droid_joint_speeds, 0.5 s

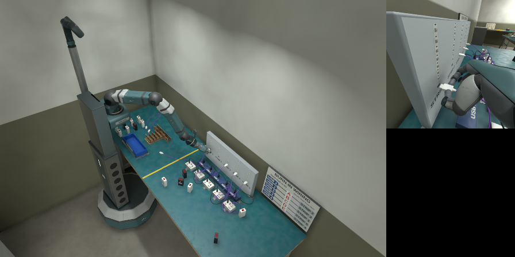R joints 56 75 76 -24 50, 492 -580 113, 61 -8 -79, -7 -100 5, 4, tips 18 33 107, 20 58 109, 6 46 62. Torso joints 819. Base. Camera -606 -1614 1617, 51 56 -65, 75 -66 1

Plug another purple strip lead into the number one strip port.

[-0.02, 0.02, -0.06, 0.05, 0.02, 1.00, 0.000, 0.000, 0.000, 0.000, 0.000, 0.000, 0.000, 0.000, 0.000, 0.000, 0.000, 0.000, 0.000]
